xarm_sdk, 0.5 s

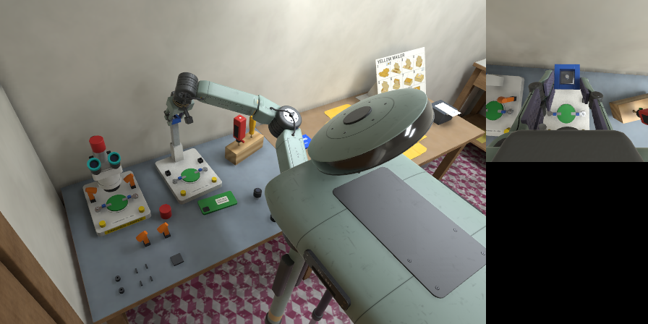R 850 156 264, 53 3 -85, 6 -100 1, 44. Base. Camera -162 492 1036, 60 -40 -69, -50 -86 6
arm.set_servo_cartesian([850.1, 156.3, 264.4, 179.5, -32.3, 3.9])
arm.set_gripper_position(310)
base.move(0.0, 0.0, 0.0)

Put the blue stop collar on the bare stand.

arm.set_servo_cartesian([849.0, 156.6, 256.9, 179.8, -32.0, 3.8])
arm.set_gripper_position(246)
